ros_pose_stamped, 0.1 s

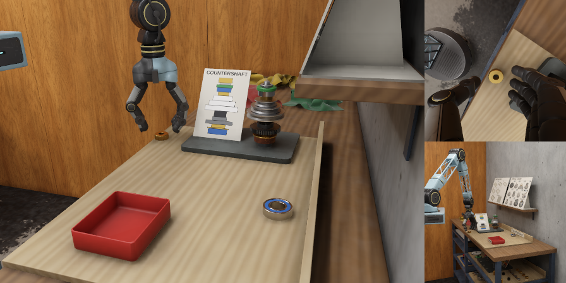R 409 416 59, 1 2 -100, 82 58 2, 62, tips 0 -44 176, 30 42 178, 0 42 178, -30 42 178. Camera 960 -362 373, -42 83 -37, 90 45 -2
pose: {position: {x: 0.4091, y: 0.4158, z: 0.0588}, orientation: {x: 0.460, y: 0.888, z: 0.010, w: 0.001}}
gripper: {position: 0.0622}
thumb: {thumb_x: 0.0000, thumb_y: -0.0435, thumb_z: 0.1756}
index: {index_x: 0.0303, index_y: 0.0419, index_z: 0.1781}
middle: {middle_x: 0.0000, middle_y: 0.0420, middle_z: 0.1781}
ring: {ring_x: -0.0303, ring_y: 0.0420, ring_z: 0.1779}

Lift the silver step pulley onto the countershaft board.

pose: {position: {x: 0.4232, y: 0.4167, z: 0.1064}, orientation: {x: 0.440, y: 0.898, z: 0.010, w: 0.002}}
gripper: {position: 0.0825}
thumb: {thumb_x: 0.0000, thumb_y: -0.0550, thumb_z: 0.1756}
index: {index_x: 0.0303, index_y: 0.0524, index_z: 0.1781}
middle: {middle_x: 0.0000, middle_y: 0.0524, middle_z: 0.1780}
ring: {ring_x: -0.0303, ring_y: 0.0526, ring_z: 0.1779}
